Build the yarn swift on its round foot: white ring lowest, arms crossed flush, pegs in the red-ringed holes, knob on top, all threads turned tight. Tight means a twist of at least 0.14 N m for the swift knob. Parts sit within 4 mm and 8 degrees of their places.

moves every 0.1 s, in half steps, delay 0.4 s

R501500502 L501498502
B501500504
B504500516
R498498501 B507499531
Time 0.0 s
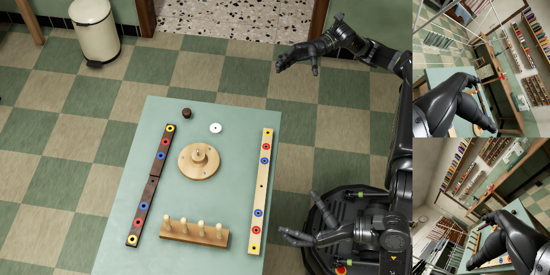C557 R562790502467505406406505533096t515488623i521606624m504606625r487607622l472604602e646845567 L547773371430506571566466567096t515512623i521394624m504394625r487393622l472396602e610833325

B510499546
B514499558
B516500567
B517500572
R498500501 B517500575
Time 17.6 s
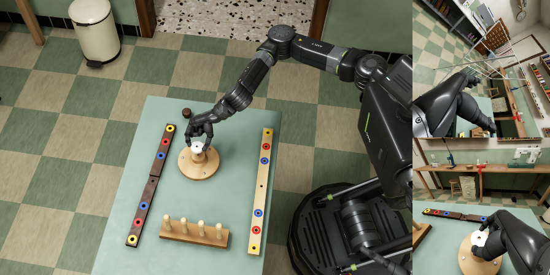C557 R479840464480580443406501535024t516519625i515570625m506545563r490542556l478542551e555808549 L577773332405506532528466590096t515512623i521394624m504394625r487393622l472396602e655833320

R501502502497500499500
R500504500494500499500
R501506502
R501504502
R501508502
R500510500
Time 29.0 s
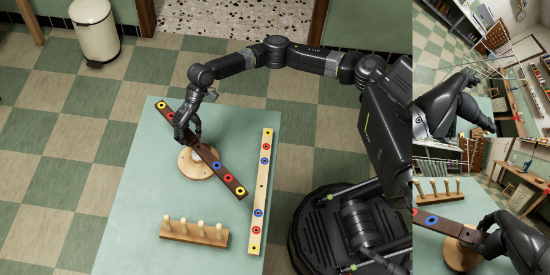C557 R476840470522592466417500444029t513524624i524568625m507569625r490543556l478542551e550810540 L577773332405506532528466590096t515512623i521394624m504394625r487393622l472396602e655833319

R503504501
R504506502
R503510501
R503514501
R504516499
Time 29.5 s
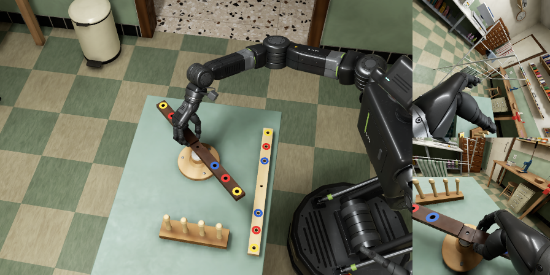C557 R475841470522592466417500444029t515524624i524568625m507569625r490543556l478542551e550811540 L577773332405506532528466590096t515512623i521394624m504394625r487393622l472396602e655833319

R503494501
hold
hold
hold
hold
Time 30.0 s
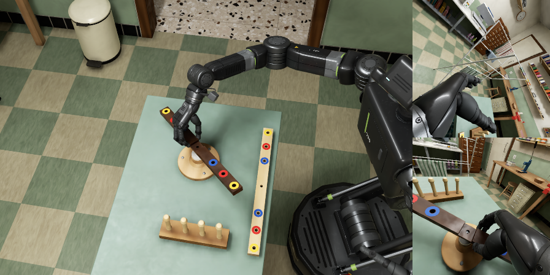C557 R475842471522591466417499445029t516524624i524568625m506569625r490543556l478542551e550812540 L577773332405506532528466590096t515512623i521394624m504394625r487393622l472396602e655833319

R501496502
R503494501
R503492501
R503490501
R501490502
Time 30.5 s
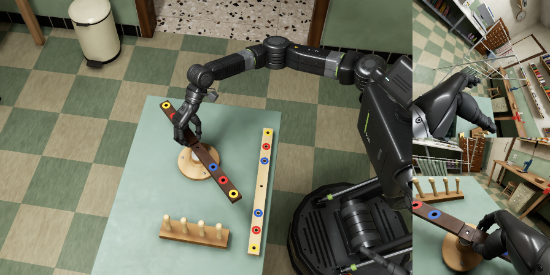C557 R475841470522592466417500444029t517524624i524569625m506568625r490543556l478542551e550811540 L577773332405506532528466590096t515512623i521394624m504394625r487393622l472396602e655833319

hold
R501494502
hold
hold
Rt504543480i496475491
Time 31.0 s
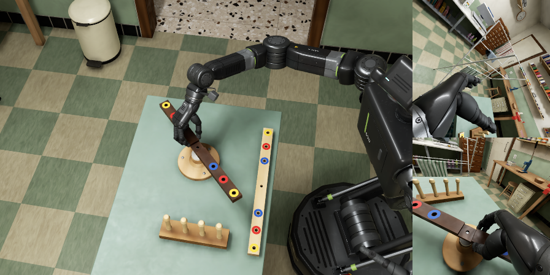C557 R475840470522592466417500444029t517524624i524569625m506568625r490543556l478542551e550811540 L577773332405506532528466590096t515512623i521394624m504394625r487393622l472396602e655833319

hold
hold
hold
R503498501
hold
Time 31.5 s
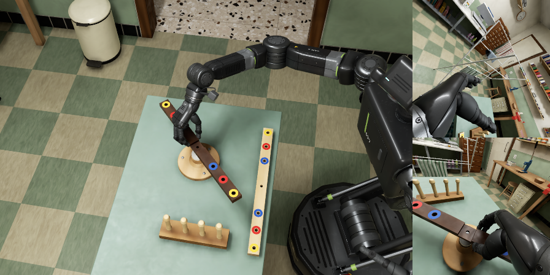C557 R475840470522592466417500444029t517524624i523569625m506568625r490543556l478542551e550811540 L577773332405506532528466590096t515512623i521394624m504394625r487393622l472396602e655833319

hold
hold
R501496502501496502500
R497496499505488504500t503543480m500480492
R498498497508486504500
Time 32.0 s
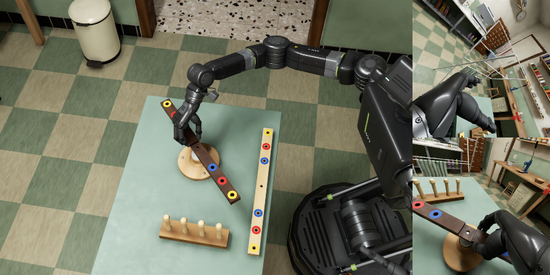C557 R476840470522592466417500444029t517524624i522569625m506568624r490543556l478542551e550811540 L577773332405506532528466590096t515512623i521394624m504394625r487393622l472396602e655833319

hold
R503502501501498502500
R503500501
hold
R503498505
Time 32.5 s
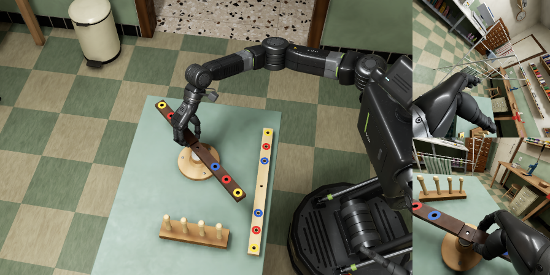C557 R475840470522593472421500439029t516524624i523569625m507568625r490543556l478542551e549810538 L577773332405506532528466590096t515512623i521394624m504394625r487393622l472396602e655833319

R502498506
R498498504
R498500501
R501502502
R504504502
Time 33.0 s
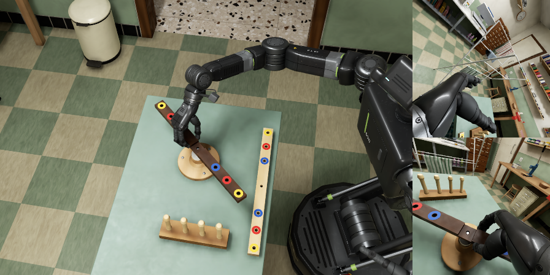C557 R475841470522593472421500439029t516524624i523569625m508568625r490543556l478542551e549810538 L577773332405506532528466590096t515512623i521394624m504394625r487393622l472396602e655833319

R504506502
R503508501
R501508502
R501508502
R502512503
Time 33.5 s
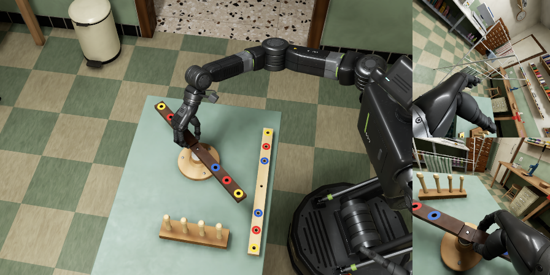C557 R475842470522593472421500439029t516524624i523569625m508568625r490543556l478542551e549811538 L577773332405506532528466590096t515512623i521394624m504394625r487393622l472396602e655833319

R503514501
R503512501
R502508503
R502506503
hold
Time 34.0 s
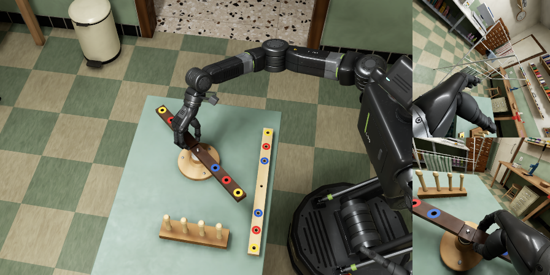C557 R475845470522593471421500439029t516524624i523569625m508569625r490543556l478542551e549812538 L577773332405506532528466590096t515512623i521394624m504394625r487393622l472396602e655833319

hold
Rt501532488i499483495m498485494
Rt500510498i500495499m499495499
Rt500499500i500501500m500501500
Rt500499500i499501500m501501500
Rt500499500i499502500m501502500
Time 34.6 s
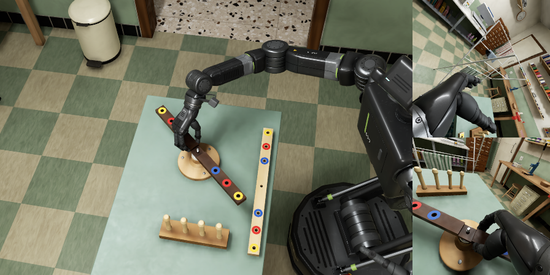C557 R475848470522593472421500439030t516524624i523569625m507569625r490543556l478542551e549814538 L577773332405506532528466590096t515512623i521394624m504394625r487393622l472396602e655833319

R501500502t500498500i500502500m500502500
Rt500493500i500506500m500506500r500499502l500499501
Rt500494500i501506500m499506500
Rt499497500i501503500m499503500r500498506l501498505
Rt499501500i501499500m499499500r500499504l501499504
R503492501t499498500i501502500m499502500
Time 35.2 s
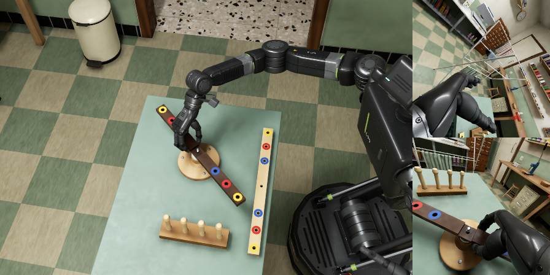C557 R475848470522593472421500439036t516521624i522573626m508572625r490543556l478542551e549814538 L577773332405506532528466590096t515512623i521394624m504394625r487393622l472396602e655833319

R507468500r500500502l500500502
R518448497500502500500m500503500r500500502
R548448489500514500500r500500502l500500502e519476541
R578464480500526500500r500500502
R597480474500534500500r500500502l501500502
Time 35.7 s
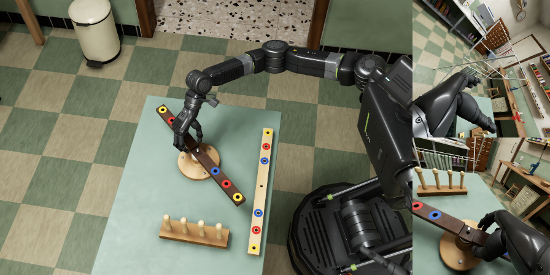C557 R475847470522593472421500439046t515516624i524577626m506577625r490541562l478540556e549814538 L577773332405506532528466590096t515512623i521394624m504394625r487393622l472396602e655833319

R602492471498536501500
R600500469497536499500r500499501
R602500471499536498500
R599500470499538498500
R600500469499538498500e495498496
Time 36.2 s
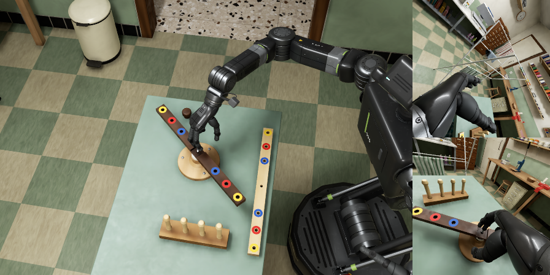C557 R491838465516594469411500455050t515514624i524579626m507579625r490541565l479539559e555809548 L577773332405506532528466590096t515512623i521394624m504394625r487393622l472396602e655833320

R602500468499538498500e483500483
R599504470499536498500e472504463
R594516471499538498500
R581532473501534497500
R551552475501526497500
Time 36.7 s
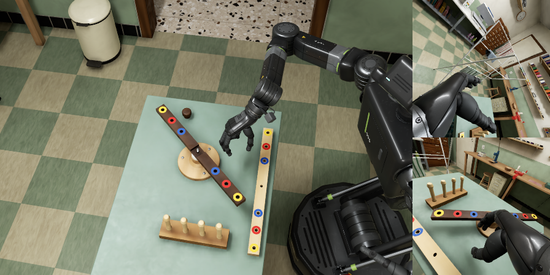C557 R517838457504593465401499487050t515514624i524579626m507579625r490540566l479539559e559809554 L577773332405506532528466590096t515512623i521394624m504394625r487393622l472396602e655833319

R520564476501514497500
R504562481500506500500
R499546488500502500500
R499524496e500508493
R499508498e498496497
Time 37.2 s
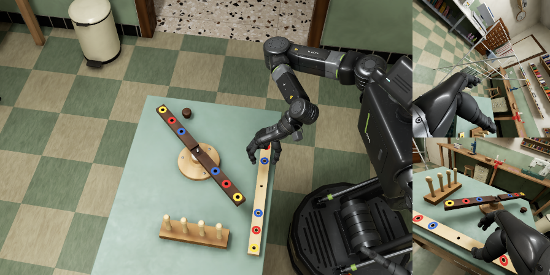C557 R536847450494593465401500515050t515514624i524579626m507579625r490540566l479539559e551815541 L578773331405506532528466590096t515512623i521394624m504394625r487393622l472396602e655833319

Re499496498
hold
R501502502
R499512498
R498524494
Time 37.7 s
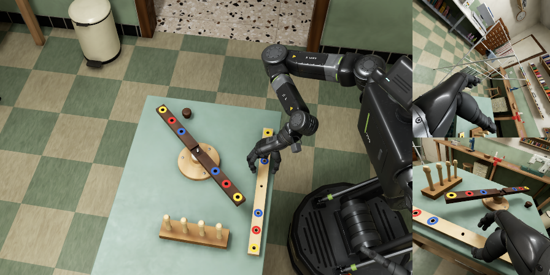C557 R536855447494593465401500517050t515514624i524579626m507579625r490540566l479539559e551820538 L577773332405506532528466590096t515512623i521394624m504394625r487393622l472396602e655833319

R498528494
R499526496t500504500i500496500m500496500
R499520498t500505500i500495500m500495500
R498514501i500494500m500495500
Rt500504500i500494500m500495500
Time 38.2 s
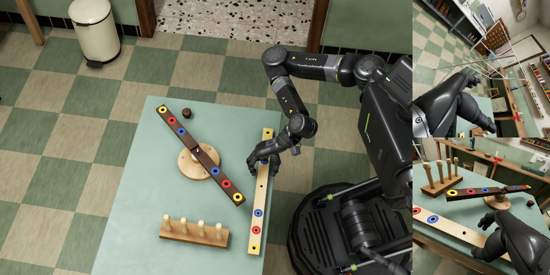C557 R536858446494593465401500517050t515514624i524579626m507579625r490540566l479539559e551822537 L577773332405506532528466590096t515512623i521394624m504394625r487393622l472396602e655833319

Rt500504500i500494500m500495500
Rt500504500i500494500m500495500
Rt500504500i500499500m500495500
Rt500501500i500498500m500499500
Rt502519495i498489497m499492497r500500499l500500499
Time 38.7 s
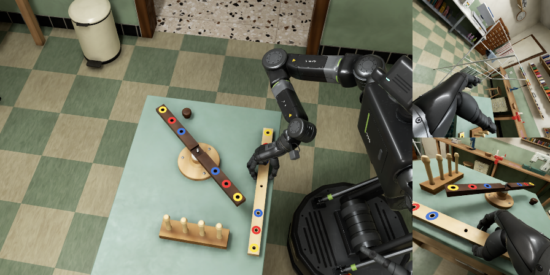C557 R535862446494593465401500517037t515520624i524572626m507572625r490540566l479539559e552825537 L577773332405506532528466590096t515512623i521394624m504394625r487393622l472396602e655833319

Rt504535488i497481494m499484493r500500497l500500497
Rt505545480i497476491m499478490
Rt505543480r500500497
Rt505544480i497475491m499478490r500500497l501501498
R499498503l501501498
R498498504r500500497l501501498
Rr500501497l500500498
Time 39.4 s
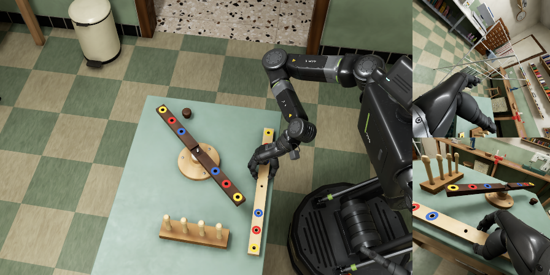C557 R535862446494593465401500517030t515524624i523568625m506568625r490540563l479539557e552825537 L577773332405506532528466590096t515512623i521394624m504394625r487393622l472396602e655833319

hold
Rr500501498l500500498
hold
R500486500
R500466500r500501499l500501499
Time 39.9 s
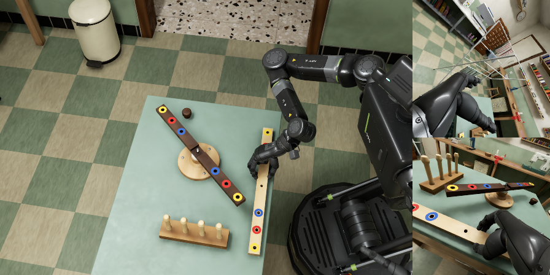C557 R535862446494593465401500517029t514524624i523568625m507568625r490540559l479540554e552825537 L577773332405506532528466590096t515512623i521394624m504394625r487393622l472396602e655833319

R498438501500504500500e483466490
R496414505500508500500e477452484
R492394506498516501500r499501499e473446475
R490386507498524501500e469426466
R484386511498528501500e473396475
R473392517498530501500e485372489
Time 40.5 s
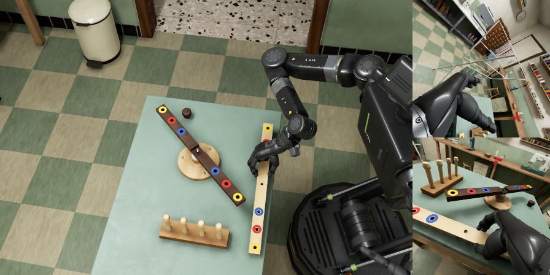C557 R535856446494593465402500518029t514524624i523568625m507568625r490542557l478541551e551822536 L577773332405506532528466590096t515512623i521394624m504394625r487393622l472396602e655833319

R449414528498532501500e501382509
R424444541498532501500e515406526
R408474549498532501500e518444529
R400488552497532502500t508544479e513478522
R400496552497532502500e506498513
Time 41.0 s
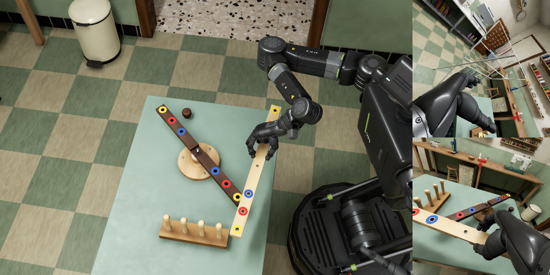C557 R531829448486593466407499537029t513524624i523568625m507568625r490542556l478541551e544799530 L577773331405506532528466590096t515512623i521394624m504394625r487393622l472396602e655833319

R398500554497532502500
R408514549498530504500
R416534544499530503500
R443554530498526501500
R473568517498520501500e492532489
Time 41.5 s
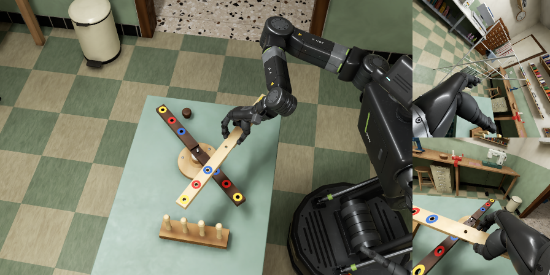C557 R507821460476592470422500563029t514524624i523568626m507568625r490542556l478541551e547786536 L577773332405506532528466590096t515512623i521394624m504394625r487393622l472396602e655833320

R492566506499512503500e494528492
R501550502
R503528501
hold
R501500502498500501500
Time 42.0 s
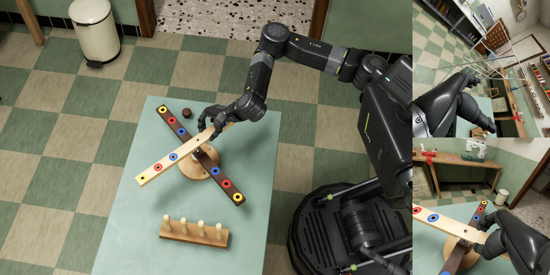C557 R489833469468592476440500580029t515524624i523568626m507568625r490542556l478541551e546793534 L577773332405506532528466590096t515512623i521394624m504394625r487393622l472396602e655833319

hold
hold
Rt505544480
hold
R502498503
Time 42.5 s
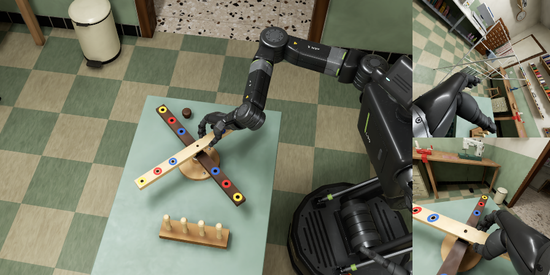C557 R489839469467591476441500581029t515524624i523568626m507568625r490542556l478541551e546795533 L577773332405506532528466590096t515512623i521394624m504394625r487393622l472396602e655833319

hold
hold
hold
R501500502498500501500
R499504503497500502500
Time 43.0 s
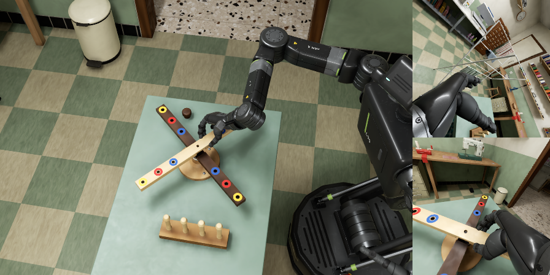C557 R489839469467591476441500581029t514524624i523568626m507568625r490542556l478541551e546795534 L577773332405506532528466590096t515512623i521394624m504394625r487393622l472396602e655833319

R498508504494500502500
R499508503
R499506503
R501506502
R501508502
R500504500
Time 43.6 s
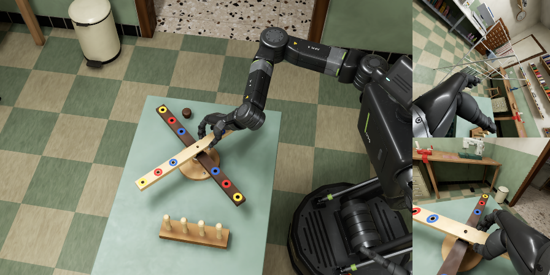C557 R488841469467591474441502581029t514524624i523568626m507568625r490542556l478541551e546796534 L577773332405506532528466590096t515512623i521394624m504394625r487393622l472396602e655833319

hold
R503498501
hold
R503500505
R502500506
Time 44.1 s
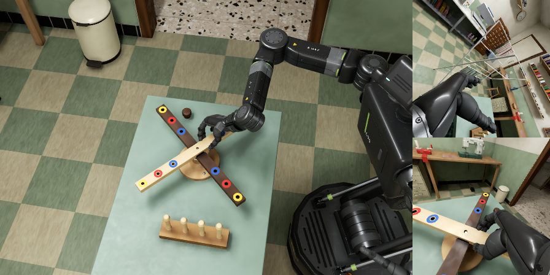C557 R488843469467591474441502581029t514524624i523568626m507568625r490542556l478541551e546798534 L577773332405506532528466590096t515512623i521394624m504394625r487393622l472396602e655833319

R501500504
R498502501501500502500
R499502498509500499500
R499500498513500498500
R499498498512500499500
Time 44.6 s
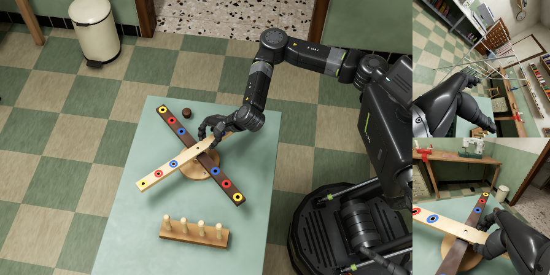C557 R488843469467591474441502581029t514524624i523568626m507568625r490542556l478541551e546798535 L577773332405506532528466590096t515512623i521394624m504394625r487393622l472396602e655833319

R499502503
R502502503
R504502502
R506500501497502499500
R506500501496500498500
